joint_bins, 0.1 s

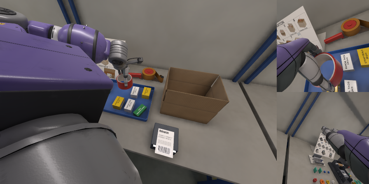R joints 37 101 -39 120 32 -16 65, 467 -369 331, 49 8 -87, 85 15 50, 30, tips 55 104 74, 26 144 97, 4 153 102, -18 147 95. L joints 68 100 -78 128 47 -74 101, 303 463 198, -4 -6 -100, -49 -87 7, 84, tips 15 3 125, 21 -98 127, 4 -95 126, -12 -93 122. Torso joints 526. Base. Head 51 48. Camera 69 61 601, 42 52 -75, 77 -63 0

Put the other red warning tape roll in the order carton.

127 128 129 128 128 128 127 78 128 128 128 128 128 128 128 128 128 128 128 128 133 115 136 125 133 116 121 185 128 128 128 128 128 128 128 128 128 128 128 128 128 128 128 128 128 128
